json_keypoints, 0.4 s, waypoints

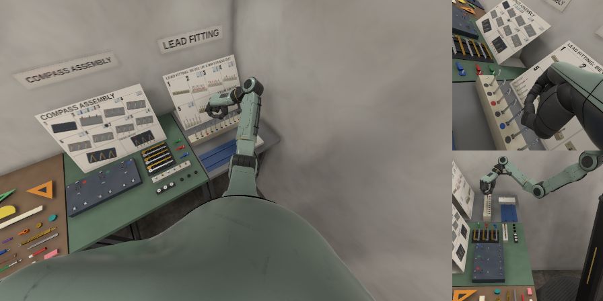R 686 230 917, -3 23 -97, 7 97 23, 0, tips 21 51 128, 25 62 130, 8 53 77, -13 51 68. Base. Head 14 56. Camera 99 18 1531, 54 14 -83, 25 -97 0
{"arm": {"points": [689.4, 202.2, 1033.3, 685.4, 220.2, 914.3, 686.8, 239.6, 918.9], "thumb": [21.1, 50.7, 127.8], "index": [25.4, 62.0, 130.2], "middle": [8.4, 53.3, 76.8], "ring": [-13.5, 51.5, 68.3]}, "base": [0.0, 0.0, 0.000], "head": [0.250, 0.980]}

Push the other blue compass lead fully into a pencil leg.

{"arm": {"points": [689.0, 202.7, 1031.5, 685.7, 220.2, 912.4, 687.1, 240.1, 917.0], "thumb": [25.2, 69.6, 115.8], "index": [29.4, 44.0, 117.2], "middle": [8.4, 53.1, 77.1], "ring": [-13.5, 51.8, 68.3]}, "base": [-0.2, 0.0, 0.000], "head": [0.247, 0.980]}
